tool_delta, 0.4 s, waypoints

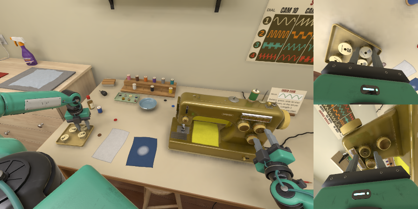R 401 456 363, 19 0 98, -26 97 5, 50. L -410 634 571, 1 100 0, 97 -1 23, 38. Base. Head 36 39. Camera 658, 0 63 77, 100 0 0

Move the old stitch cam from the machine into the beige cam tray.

R500500500500500500500 L500500501500500500515 B500500500
